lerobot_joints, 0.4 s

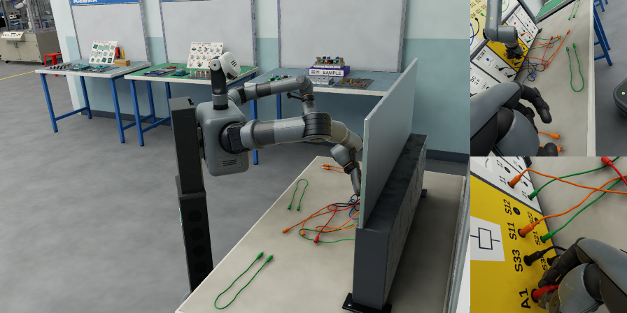R joints 96 65 -111 98 -121 86 67, 580 -356 127, 78 -56 -27, -56 -44 -70, 0, tips 16 38 123, 25 59 127, 6 44 122, -14 43 56. L joints 47 77 -33 99 121 -85 -62, 525 277 190, 0 0 -100, 9 100 0, 14, tips 17 -25 108, 26 -68 109, 6 -43 75, -13 -40 67. Torso joints 659. Base. Camera -211 -1677 921, 16 91 -39, 98 -20 -6
{"right_j1.pos": 95.7, "right_j2.pos": 64.8, "right_j3.pos": -110.8, "right_j4.pos": 98.5, "right_j5.pos": -121.0, "right_j6.pos": 86.5, "right_j7.pos": 67.4, "right_grip.pos": 0, "right_thumb_x.pos": 15.6, "right_thumb_y.pos": 38.5, "right_thumb_z.pos": 122.7, "right_index_x.pos": 24.5, "right_index_y.pos": 59.0, "right_index_z.pos": 126.7, "right_middle_x.pos": 5.6, "right_middle_y.pos": 43.6, "right_middle_z.pos": 122.5, "right_ring_x.pos": -13.6, "right_ring_y.pos": 43.2, "right_ring_z.pos": 56.5, "left_j1.pos": 47.1, "left_j2.pos": 77.2, "left_j3.pos": -32.6, "left_j4.pos": 99.4, "left_j5.pos": 121.1, "left_j6.pos": -85.5, "left_j7.pos": -62.3, "left_grip.pos": 15, "left_thumb_x.pos": 17.1, "left_thumb_y.pos": -24.7, "left_thumb_z.pos": 107.6, "left_index_x.pos": 25.9, "left_index_y.pos": -67.8, "left_index_z.pos": 108.8, "left_middle_x.pos": 5.6, "left_middle_y.pos": -43.4, "left_middle_z.pos": 74.8, "left_ring_x.pos": -13.1, "left_ring_y.pos": -40.4, "left_ring_z.pos": 66.6, "t1.pos": 659.4, "forward.pos": 0.0, "left.pos": 0.0, "turn_left.pos": 0.0}

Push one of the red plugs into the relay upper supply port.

{"right_j1.pos": 95.5, "right_j2.pos": 64.9, "right_j3.pos": -110.9, "right_j4.pos": 97.4, "right_j5.pos": -121.5, "right_j6.pos": 85.8, "right_j7.pos": 66.8, "right_grip.pos": 0, "right_thumb_x.pos": 20.7, "right_thumb_y.pos": 68.0, "right_thumb_z.pos": 108.1, "right_index_x.pos": 22.5, "right_index_y.pos": 35.5, "right_index_z.pos": 117.4, "right_middle_x.pos": 5.6, "right_middle_y.pos": 32.7, "right_middle_z.pos": 114.7, "right_ring_x.pos": -13.5, "right_ring_y.pos": 43.3, "right_ring_z.pos": 56.5, "left_j1.pos": 47.5, "left_j2.pos": 76.7, "left_j3.pos": -32.9, "left_j4.pos": 99.1, "left_j5.pos": 120.8, "left_j6.pos": -85.6, "left_j7.pos": -62.0, "left_grip.pos": 15, "left_thumb_x.pos": 17.0, "left_thumb_y.pos": -25.2, "left_thumb_z.pos": 107.0, "left_index_x.pos": 25.9, "left_index_y.pos": -67.8, "left_index_z.pos": 108.8, "left_middle_x.pos": 5.6, "left_middle_y.pos": -43.4, "left_middle_z.pos": 74.9, "left_ring_x.pos": -13.1, "left_ring_y.pos": -40.4, "left_ring_z.pos": 66.7, "t1.pos": 659.4, "forward.pos": 0.0, "left.pos": 0.0, "turn_left.pos": 0.0}
